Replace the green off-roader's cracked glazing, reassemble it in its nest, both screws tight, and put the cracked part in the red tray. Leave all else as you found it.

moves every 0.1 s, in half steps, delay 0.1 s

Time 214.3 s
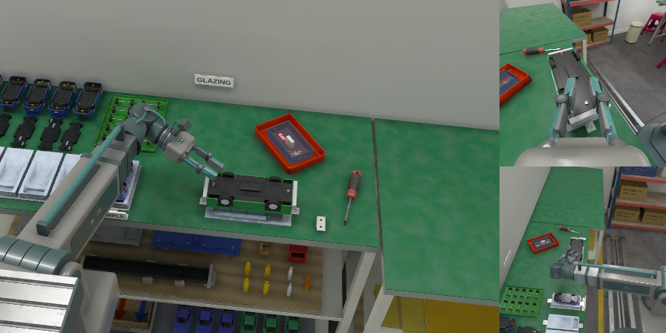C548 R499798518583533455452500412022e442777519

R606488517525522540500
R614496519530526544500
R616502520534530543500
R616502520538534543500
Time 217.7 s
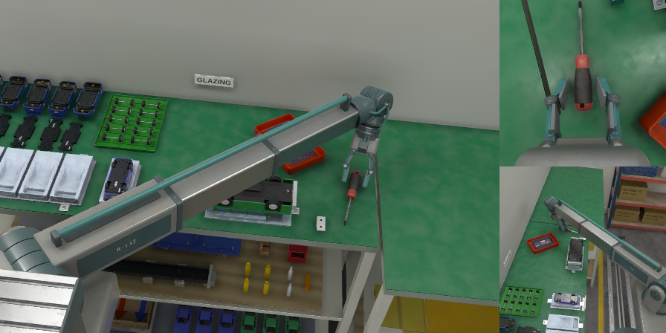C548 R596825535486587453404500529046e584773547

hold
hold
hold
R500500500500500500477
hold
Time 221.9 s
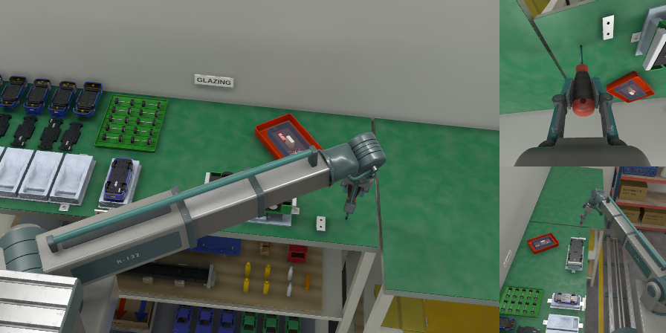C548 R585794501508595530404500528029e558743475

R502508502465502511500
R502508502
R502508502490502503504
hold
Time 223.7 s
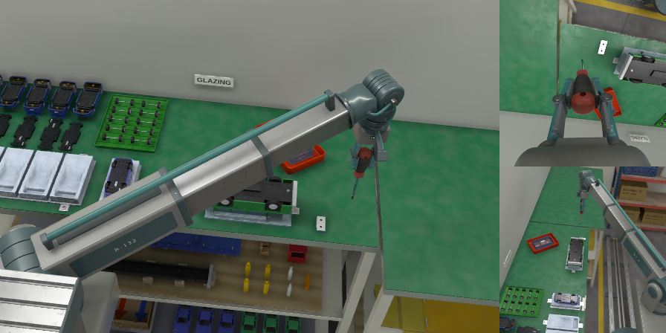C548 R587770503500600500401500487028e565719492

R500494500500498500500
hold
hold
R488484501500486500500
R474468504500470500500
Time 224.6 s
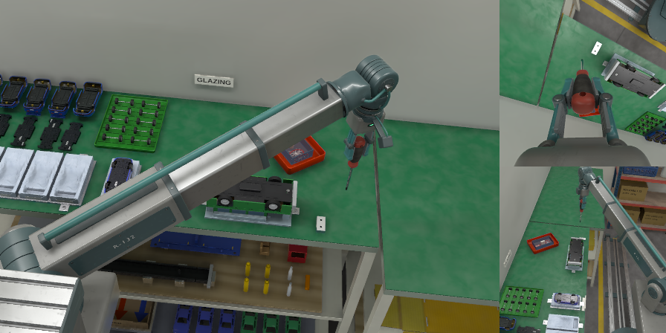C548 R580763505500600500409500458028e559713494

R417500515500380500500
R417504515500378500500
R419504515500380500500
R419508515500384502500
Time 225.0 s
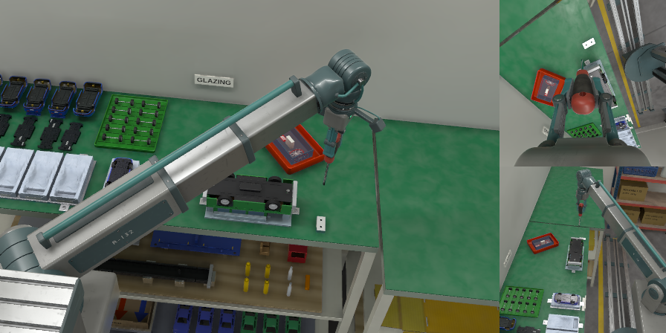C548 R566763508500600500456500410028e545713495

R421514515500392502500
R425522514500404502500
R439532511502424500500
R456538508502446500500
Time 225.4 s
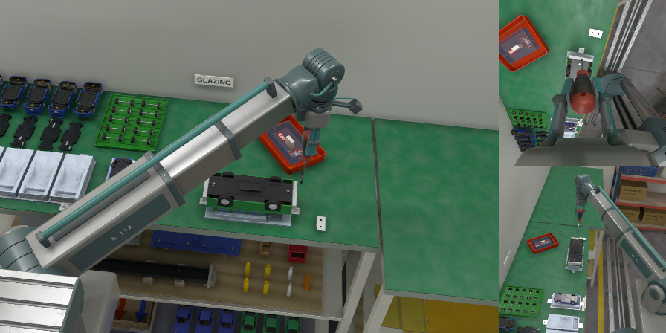C548 R552765510500600500519500402028e533715497

R476530504500470500500
R488518503
hold
hold
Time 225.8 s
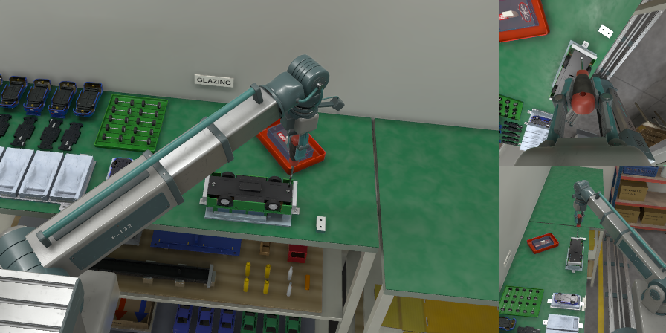C548 R547770511500600500542500409028e527720497

hold
R500506500
R500514500
R500520500
R500522498500508500500
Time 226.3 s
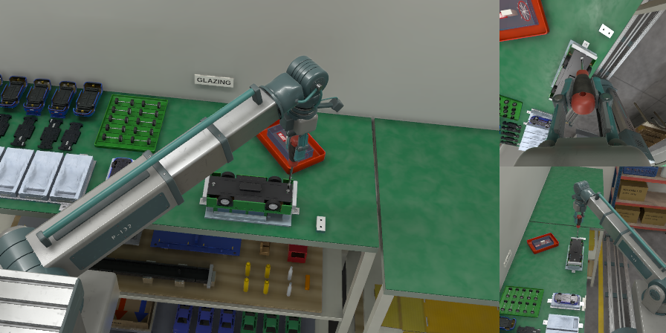C548 R546771511500600500542500409028e527721497

R500516498500546500500
R498508498500590500500
R498506498500624500500
R498506498500640500500
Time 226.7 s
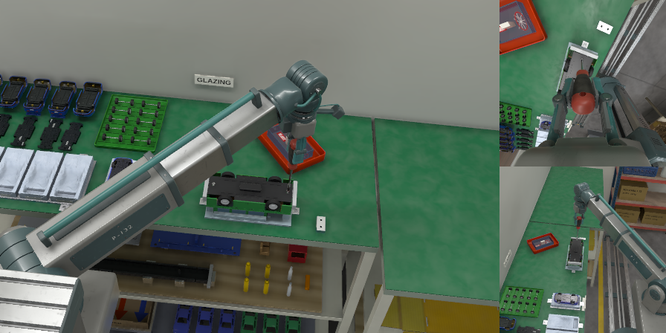C548 R546773511500600500521500402028e527723497

R496506498500644500500
R496506500500646500500
R496506500500646502500
R496506502500646502500
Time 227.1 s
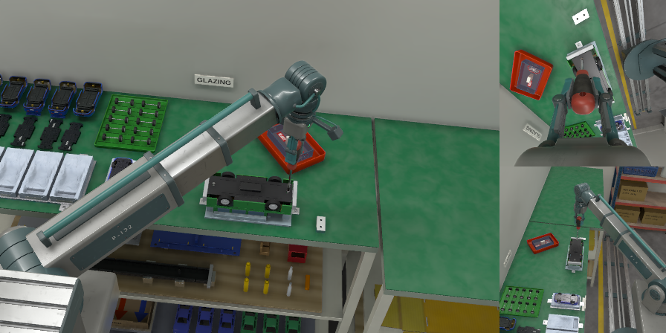C548 R546773511501600500443501418028e526723496

R498506502500646502500
R498506504500646502500
R498506504500646500500
R498506504500646500500
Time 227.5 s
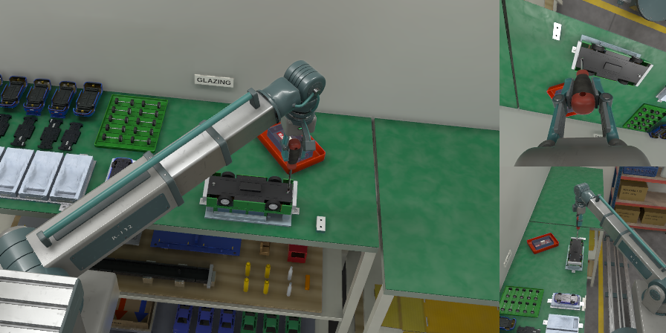C548 R545773511500600500401500488028e526723497

R498506504500646500500
R500506504500646500500
R502506504500646500500
R502506504500646500500
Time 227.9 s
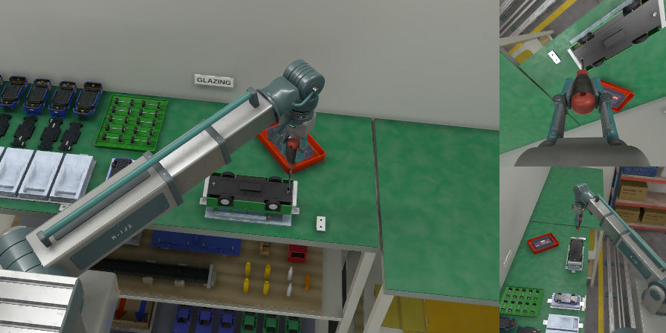C548 R545773512500600500425500566028e525723497

R502506502500644500500
R502506502500644500500
R504506502500646500500
R504504502500646500500
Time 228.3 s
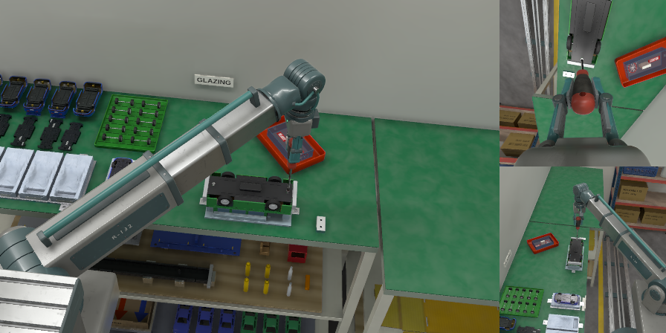C548 R545774512500600500499500600028e526723498

R504504500500646500500
R504504500500646500500
R504504498500646500500
R504504498500646500500
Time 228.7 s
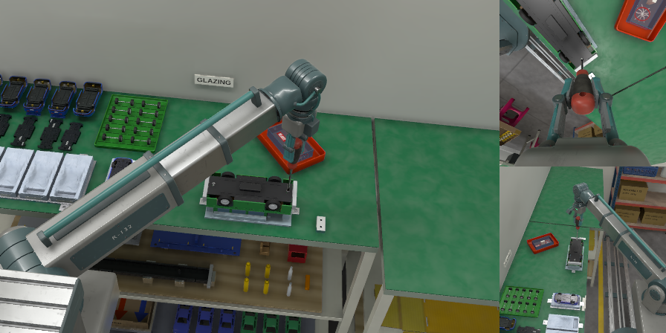C548 R546774512500600500574500567028e526723498

R504504498500646500500
R502504498500646500500
R502504498500646500500
R502504498498638500500
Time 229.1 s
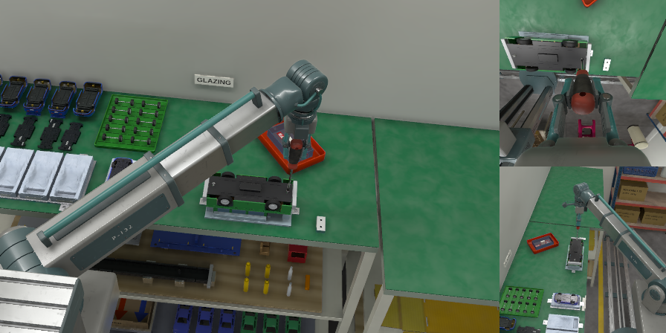C548 R546774512500600500599500489028e527723497

R500504498500598500500
R500504498500554500500
hold
hold
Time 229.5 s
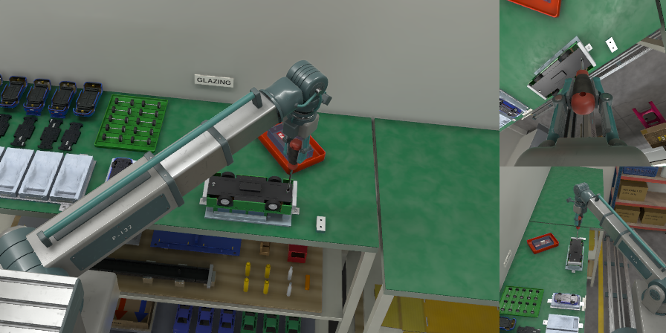C548 R546774511500600500575500433028e527723497

hold
hold
R500494502498484500500
R500484502498468500500
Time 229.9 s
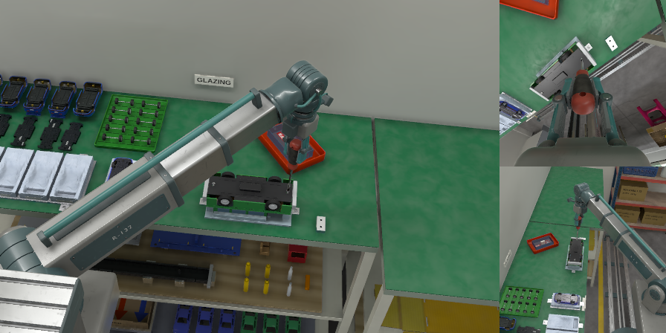C548 R546774511500600501573500432028e527723497

R496474502500458500500
R492468501500456500500
R484470501500446500500
R478474502500432500500
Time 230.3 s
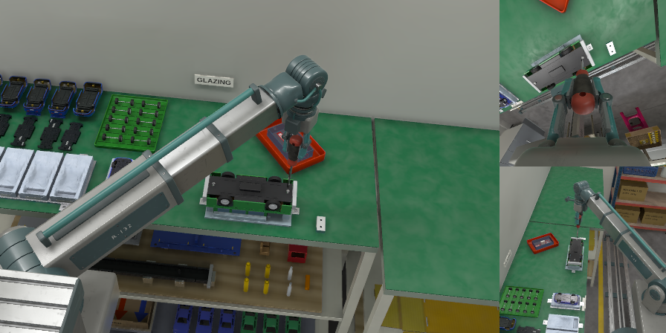C548 R546770512500600500587500450028e526720497

R472480502500418500500
R470484502500408500500
R468490503500402500500
R466492503500396500500
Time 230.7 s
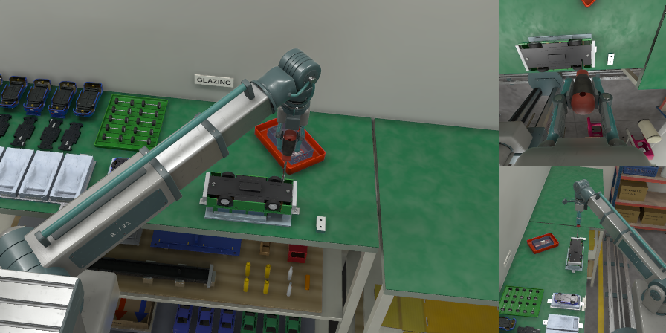C548 R541766512500600500600500496028e523717498

R466496503500390500500
R466496503500384500500
R466498503500380502500
R466500503500376502500
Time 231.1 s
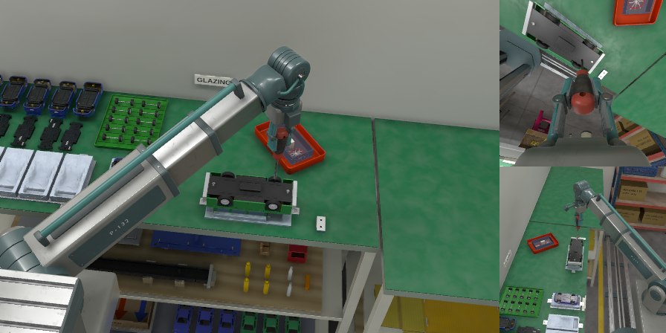C548 R535765512500600500582500557028e517716498

R466500503500376500500
R468500503500374500500
R468500503500374500500
R470500502500374500500
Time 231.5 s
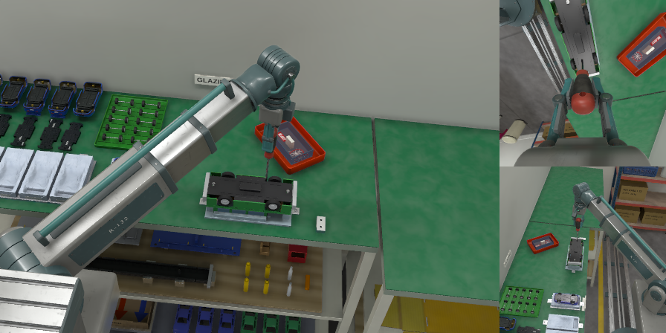C548 R530765513500600500523500597028e512716498

R470500502500374500500
R470500502500374500500
R470500502500374500500
R470500502500374500500
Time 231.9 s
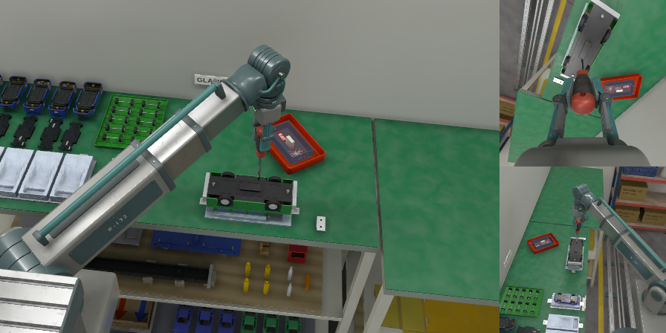C548 R525766513500600500452500588028e507717498

R470500502500374500500
R470498502500374500500
R470498502500374500500
R470500502500376500500
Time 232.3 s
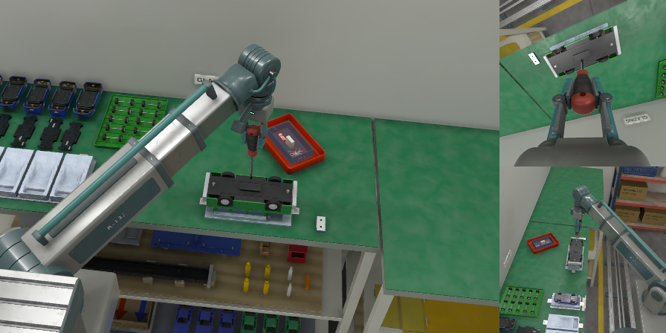C548 R520765514500600500405500533028e503717498

R470500502500376500500
R468500503500374500500
R468500503500374500500
R466500503500374500500
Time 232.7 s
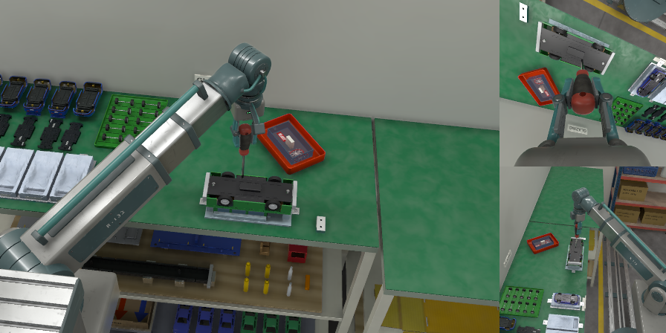C548 R514765514500600500408500461028e498717498

R466500503500374500500
R466500503500376500500
R466500503500378500500
R464502503500380500500
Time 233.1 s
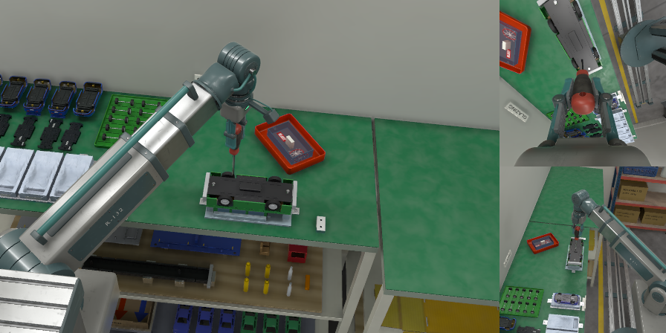C548 R509766515500600500457500410028e493717498

R464502503500386500500
R464504503500392500500
R464508503500400500500
R466514503500408500500
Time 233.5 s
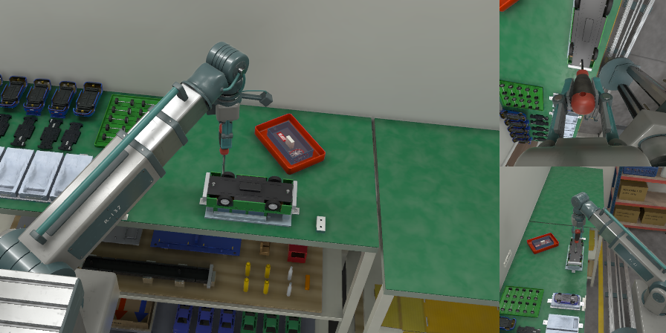C548 R503766515500600500522500402028e487718498

R472520502500426500500
R480522502500446502500
R488518501500468502500
hold
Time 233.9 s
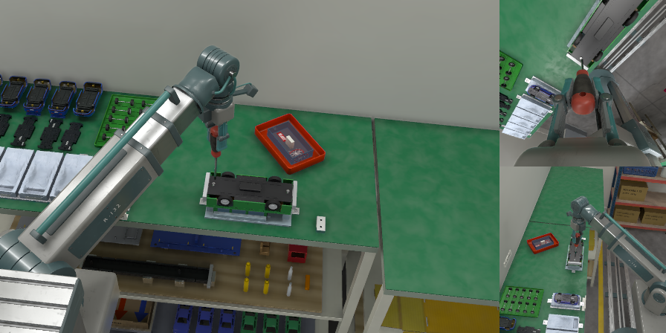C548 R498769516500600500559500420028e483720498

hold
hold
hold
R500508502
R500514502
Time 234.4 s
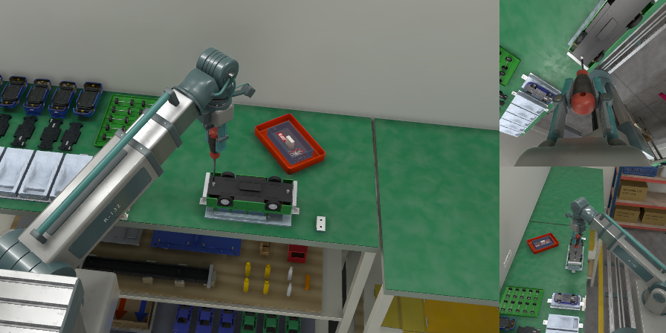C548 R498770516500600500563500422028e483722498

R500520502
R500520500500508498500
R498516498500546498500
R498510498500590500500
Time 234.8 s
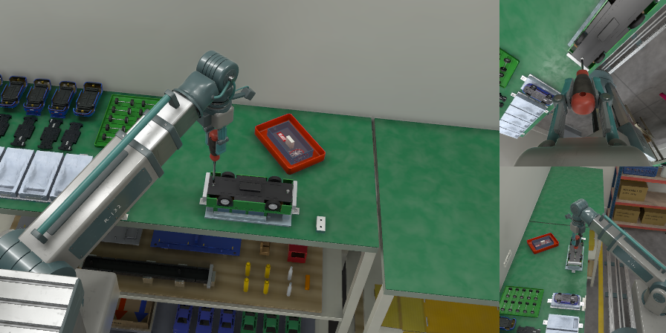C548 R498773516500600500562500421028e482724498

R498506496500624500500
R498506498500640500500
R498506498500644500500
R496506498500646500500
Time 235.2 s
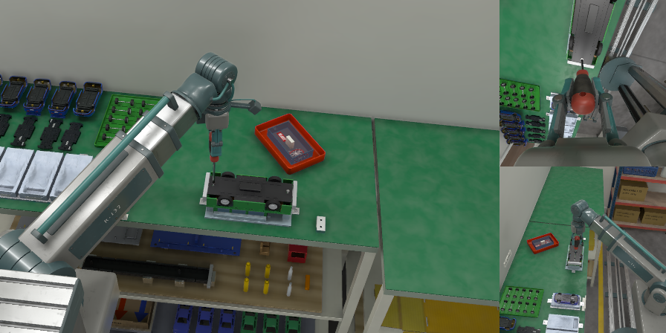C548 R497773515500600500506500400028e482724497

R496506500500646502500
R496506500500646502500
R496506502500646502500
R498506502500646500500
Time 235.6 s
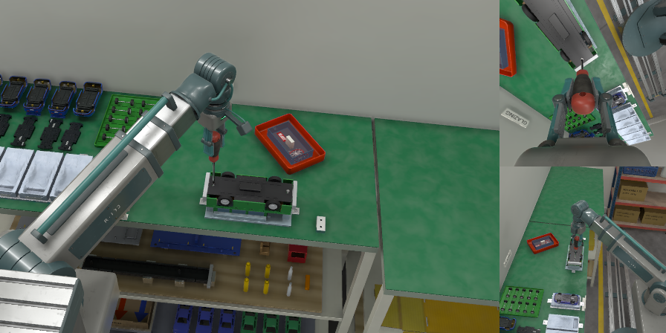C548 R497773515500600500430500429028e481724497

R498506502500646500500
R498506502500646500500
R498506504500646500500
R500506504500646500500
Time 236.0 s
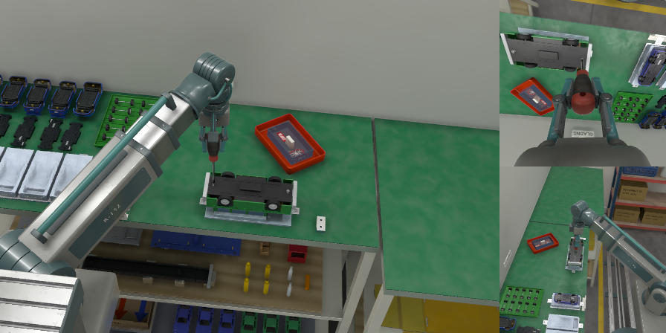C548 R496773516500600500400500505028e481724498

R500506504500646500500
R502506504502646500500
R502506502502646500500
R502506502502646500500
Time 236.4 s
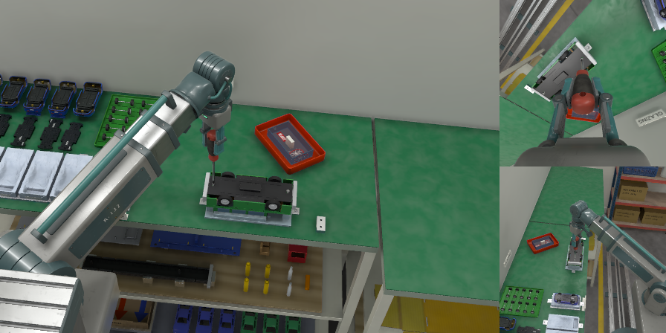C548 R496773516500600500437500578028e481724498

R504506502500646500500
R504506502500646500500
R504506502500646500500
R504506500500646500500
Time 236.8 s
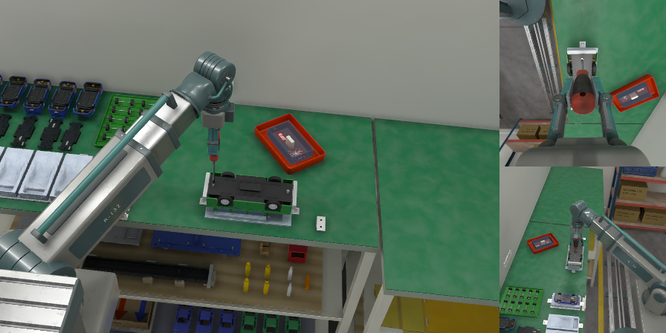C548 R497773517500600500517500599028e481724498

R504506500500646500500
R504506500500646500500
R504506498500646500500
R504506498500644500500
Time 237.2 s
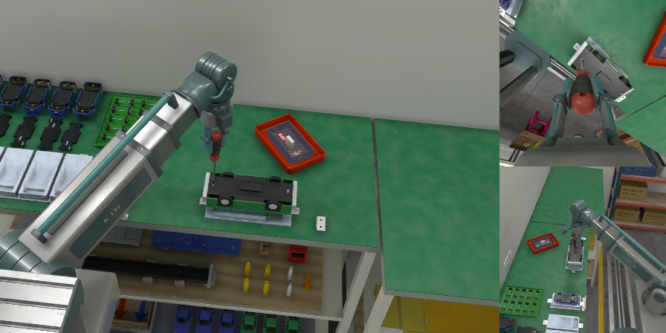C548 R497773517500600500585500553028e482724499

R502506498500644500500
R502506498500638500500
R502506498500600500500
hold
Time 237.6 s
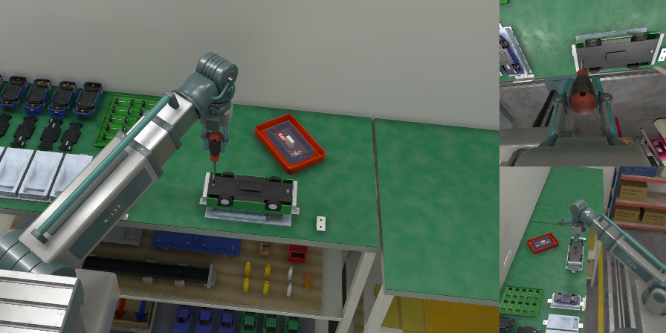C548 R498774516500600500596500474028e482724498

R500506500500520500500
R500506500
hold
hold
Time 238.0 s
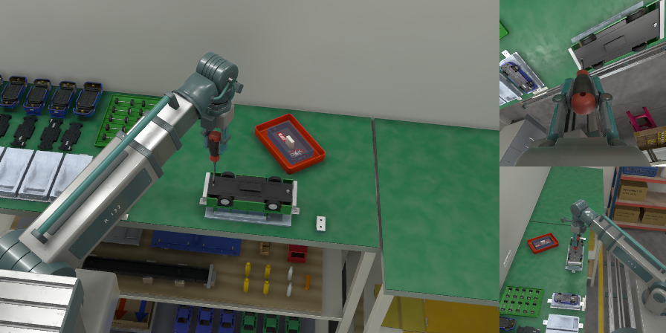C548 R498774516500600500588500452028e482724498

R500496500500494500500
R500488502500478500500
R500486502500438500500
R498488502500398500500
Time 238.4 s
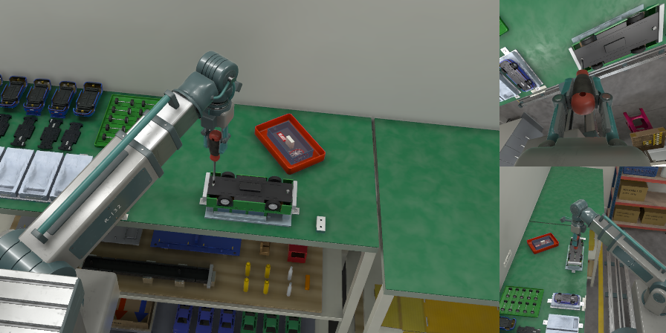C548 R498773516500600500591500458028e482724498

R498494502500370500500
R496498502500358500500
R496500502500354500500
R496500502500352500500
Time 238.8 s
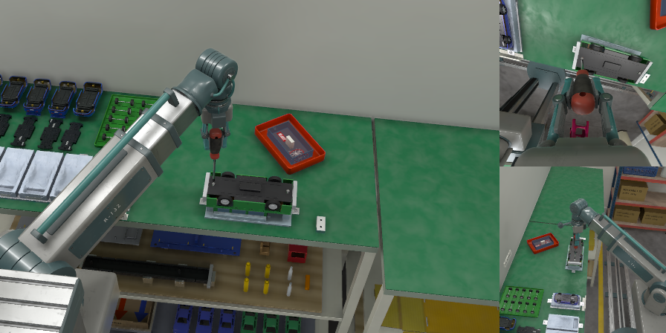C548 R497772517500600500595500530028e482723498

R498500500500352500500
R498500498500352500500
R498500498500352500500
R496500498500350500500
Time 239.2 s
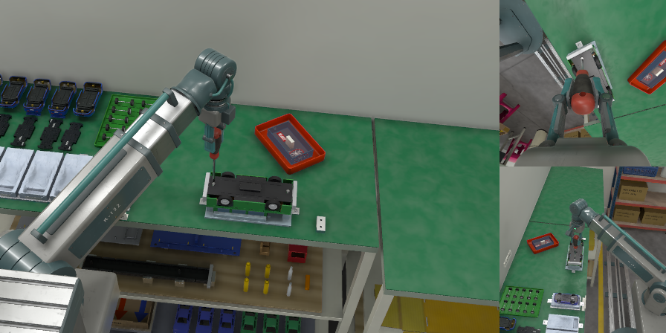C548 R497772517500600500539500592028e482723499

R496500498500350500500
R498500496500352500500
R500500496500352500500
R500500496500352500500
